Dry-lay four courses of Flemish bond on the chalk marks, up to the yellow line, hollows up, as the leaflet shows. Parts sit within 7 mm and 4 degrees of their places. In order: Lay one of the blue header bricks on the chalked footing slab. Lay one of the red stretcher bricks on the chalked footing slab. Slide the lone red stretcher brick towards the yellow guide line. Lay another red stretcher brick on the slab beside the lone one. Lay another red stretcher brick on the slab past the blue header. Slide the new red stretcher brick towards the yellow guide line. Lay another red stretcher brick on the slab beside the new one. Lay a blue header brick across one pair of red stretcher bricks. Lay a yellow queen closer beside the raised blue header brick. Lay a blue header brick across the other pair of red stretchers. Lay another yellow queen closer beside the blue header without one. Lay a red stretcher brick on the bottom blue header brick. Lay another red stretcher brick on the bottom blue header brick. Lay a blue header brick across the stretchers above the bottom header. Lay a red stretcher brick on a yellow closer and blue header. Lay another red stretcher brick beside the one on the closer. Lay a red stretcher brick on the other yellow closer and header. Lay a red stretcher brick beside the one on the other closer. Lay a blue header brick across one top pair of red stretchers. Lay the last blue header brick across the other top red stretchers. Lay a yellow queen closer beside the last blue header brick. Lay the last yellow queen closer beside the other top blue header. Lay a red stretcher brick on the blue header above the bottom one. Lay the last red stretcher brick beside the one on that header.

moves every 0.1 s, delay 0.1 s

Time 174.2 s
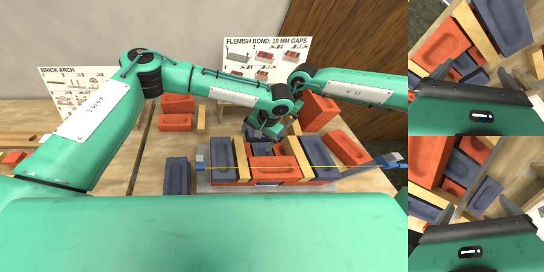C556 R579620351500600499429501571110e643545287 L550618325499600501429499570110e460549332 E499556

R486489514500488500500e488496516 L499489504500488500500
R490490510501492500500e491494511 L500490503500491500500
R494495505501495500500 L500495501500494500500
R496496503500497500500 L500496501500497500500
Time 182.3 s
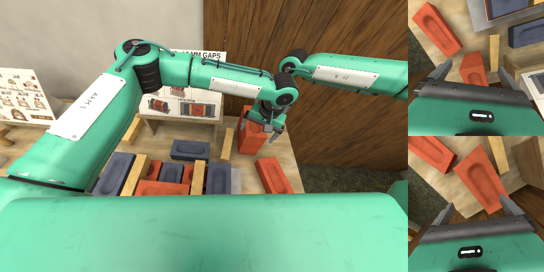C556 R573614359500600499417501555110e637542295 L550612328499600501416499554110e459544332 E499556

R499487499500512500500 L486488509500512500500
R499484499500516500500 L482484513500516500500
R499481498500519499500 L479482515500518500500
R498480497500520499500 L479481517500520500500
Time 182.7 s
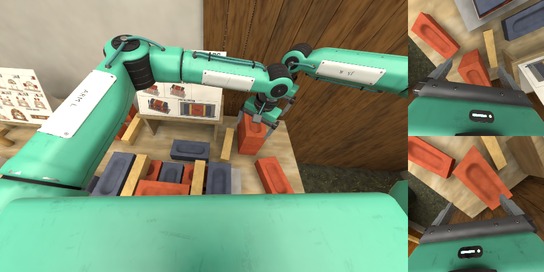C556 R573609359500600499428501570110e637540294 L545607332499600501428499569110e454542333 E499556

R497480496500520500500 L479480518500520500500
R497481496500520500500 L480481519500520500500
R497481495500520500500e499490498 L481481519500520500500e485492501
R495480495500520500500 L482481520500520500500e486491500
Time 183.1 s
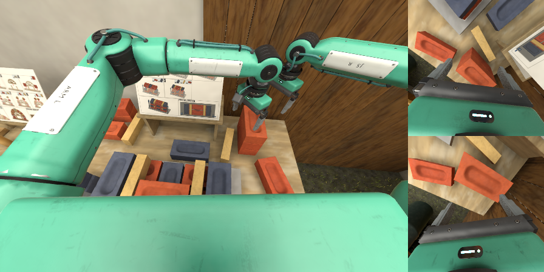C556 R573600358500600499454501589110e638536293 L536598341500600500454499589110e444539334 E499556

R494480494500520500500 L484481520500520500500
R493481494500520500500 L484481520500519500500
R493481493500520499500 L485481520500519501500
R492480493500520499500 L486481521500520501500
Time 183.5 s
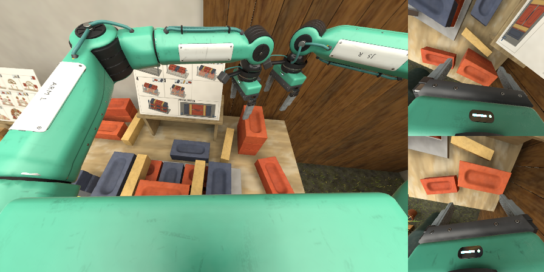C556 R571593356500600499478501598110e638533292 L531592348500600500477500597110e440537334 E499556

R490481493500520500500 L488481521500520500500
R489481493500520500500 L488481521500520500500
R488481493500519500500 L489482520500520500500
R487482493500520500500 L490482521500520500500
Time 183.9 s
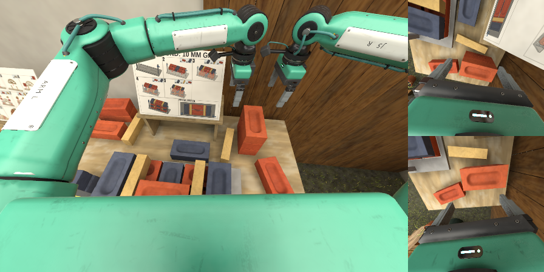C556 R567585353500600499507501600110e637530292 L526584357499600500506500600110e437535334 E499556

R486482494500520500500e493487504 L491483521501519500500e502493498
R485482494500519500500 L491483521501519500500e504493499
R483483495500519500500 L492483521500520500500e506495499
R482484496499520500500 L492484521500520500500e506496499
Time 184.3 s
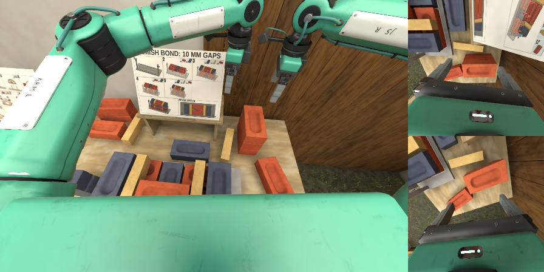C556 R561578351500600499538501592110e634524294 L523576367499600500538501593110e438532333 E499556

R481484497500519500500 L493485520501518500500
R481486497500517500500 L493486518501517500500
R484489498500514500500 L495489515500514500500
R488492499500510500500 L496492510500510500500
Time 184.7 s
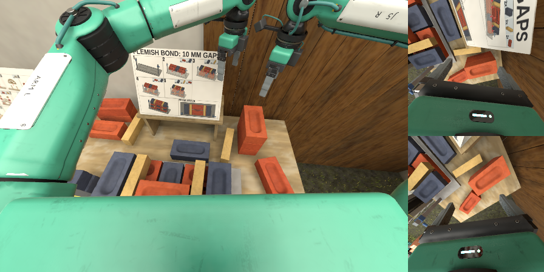C556 R554572350500600499560501580110e629519297 L521571375500600500559501581110e440531333 E499556

R491495499500506500500 L497495506500506500500
R494497499500503500500 L497497504501504500500
R496498500500502500500
L499499500
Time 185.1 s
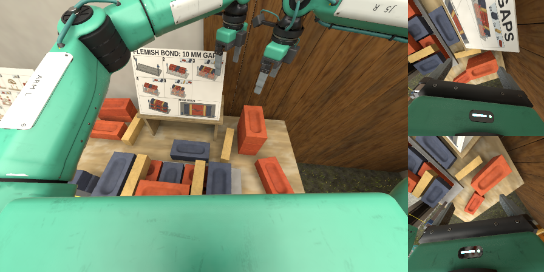C556 R552571350500600499566501575110e628518298 L520569377499600500565500576110e441530333 E499556

hold
hold
B500500499
B501500490
B503499473
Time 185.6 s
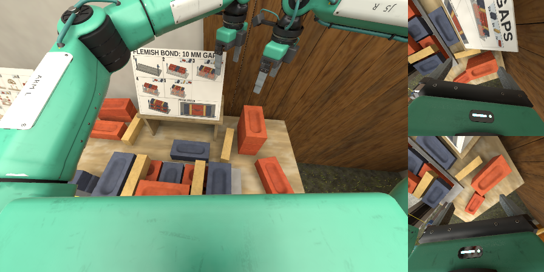C556 R551571350500600499566501575110e628518298 L520569377499600500565500576110e441530332 E499556

B505499455
B506498443
R502499498 B507498438
B507498441
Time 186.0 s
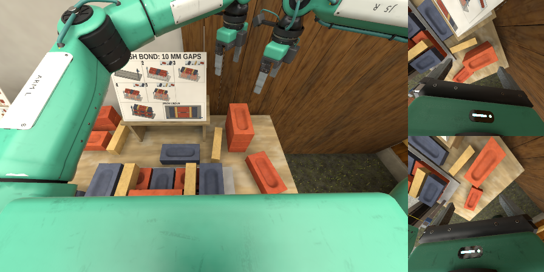C556 R552571350500600499566501575110e626518300 L521570377500600500565500576110e438530330 E499556

B505499451
B503500467
B502500485
hold
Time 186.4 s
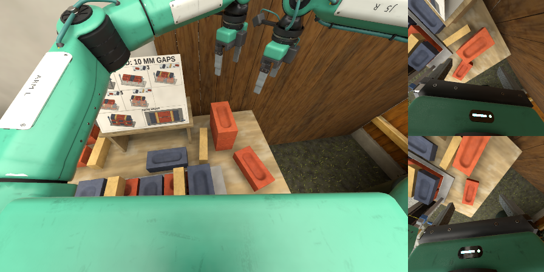C556 R551571350500600499566501576110e627518298 L520569377499600500565500576110e439530332 E499556

hold
hold
hold
hold
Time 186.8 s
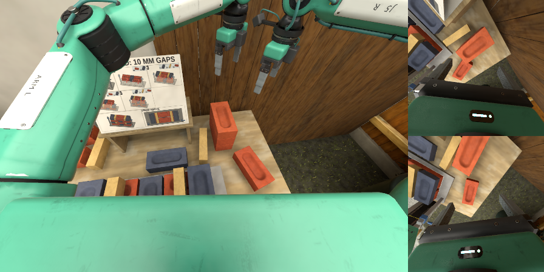C556 R552571350500600499566501576110e628518297 L521569377499600500565500576110e441530332 E499556

hold
hold
R496505498500503500500 L498505501500503500500
R493512498500506500500 L498513504500506500500
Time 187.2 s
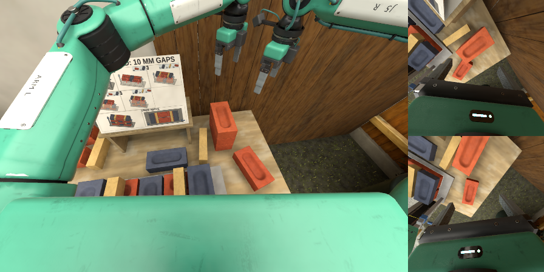C556 R552571350500600499566501575110e628518297 L521570377499600500565500576110e441530332 E499556

R489523498500510500500 L498523507500510500500
R485531498500513500500 L498531511500513500500
R481538497500516500500 L498538512500516500500
R479540498501517500500e486509517 L499540513500517500500e507522502
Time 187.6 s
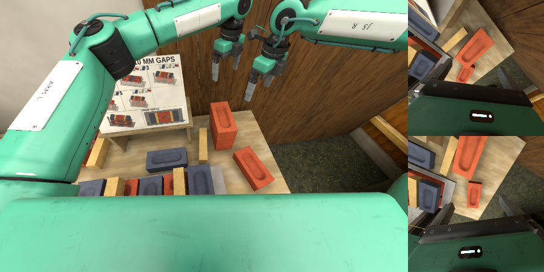C556 R547582350500600499577501564110e626520301 L520580381499600500576501565110e441536333 E499556

R479541498501517500500e484509518 L499541512500518500500e508522501
R478540499500518500500 L499541511501518500500e509523502
R478541499500518500500 L500541510501517499500e510524502
R478541501500517500500 L500541510500517500500
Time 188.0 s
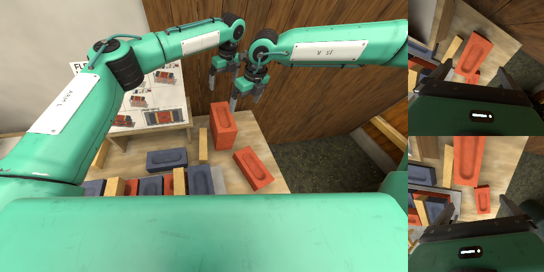C556 R538599350500600499591500542110e620524308 L520598387499600500590501543110e444545334 E499556

R479538502501516500500 L500538510500516500500
R481534502501515500500 L501534508501515500500
R485528501500512500500e484510514 L500527506501512500500
R489520501500509500500e486508511 L500519504501509499500
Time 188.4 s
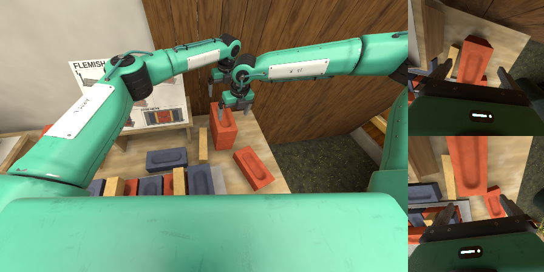C556 R530615351500600499598500521110e612530315 L521614391499600500598501522110e448553334 E499556

R492512500501506500500 L500512502500506499500
R494507499 L499508500500504500500
R497502499500501500500
L499500499
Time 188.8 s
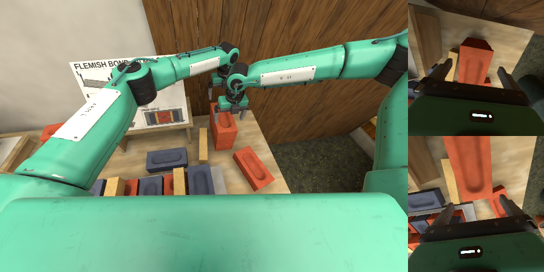C556 R528621351500600499599500513110e608533319 L521619392499600500599501514110e450558333 E499556

R499499499
hold
R499500499 L499500499
R499506499 L499506499
R500515500 L499515498
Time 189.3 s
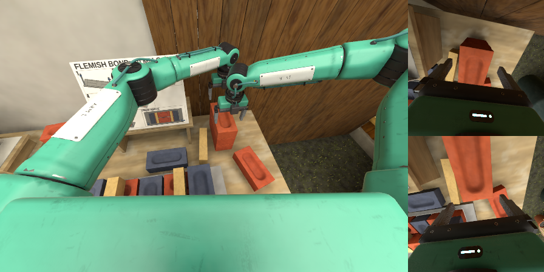C556 R528621351500600499599500513110e608534319 L522620393499600500599501514110e450558333 E499556

R500526500501500500500 L498527499
R500533500 L498534499
R499532499 L499533499
R499527499 L499526499
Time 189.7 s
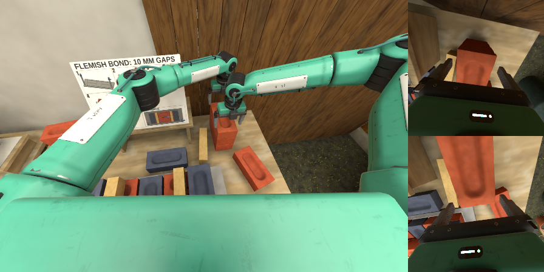C556 R528632352500600500599500513110e607541321 L521632392499600500599501514110e452566332 E499556

R499518498 L499517498e506509497
R499511498 L499511498e506504498
R499505499
L499501498
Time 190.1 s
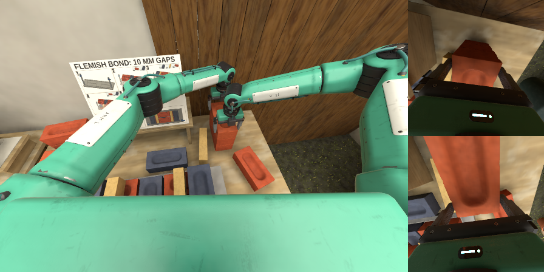C556 R528640351500600500599500513110e606544322 L521639393499600500599501514110e453568332 E499556

hold
R499499499500500500460 L499499499500499499460
R499499499500500500460 L499499499500499499460
R499499499500500500460 L499499499500500500460
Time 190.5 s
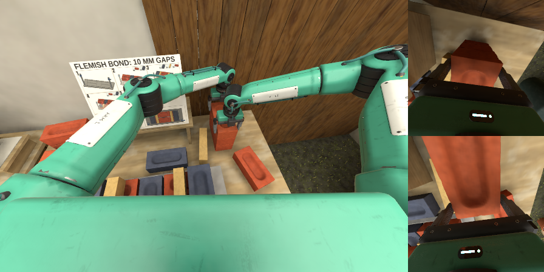C556 R528640352500600500599500513109e606544322 L521639392500600500599500514106e453568332 E499556

R499499499500500501490 L500499499500500500490
R499499499500500501490 L500499499500500500490
R498499499500500500490 L499499499500500500490
hold
hold
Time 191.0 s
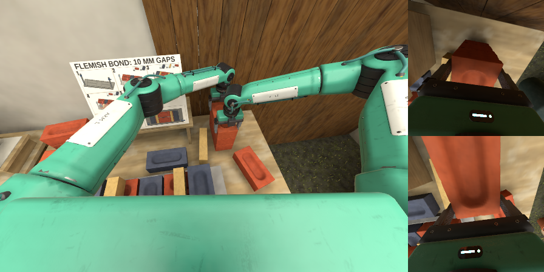C556 R528640352500600500599500513103e606544322 L521639393500600500599500514102e452568332 E499556

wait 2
R499490498 L499490498
R499480496500499501500e503488497 L498480496500499500500
R499465488501495500500 L493465486501495500500
R499453476501490500500 L486455473501491499500
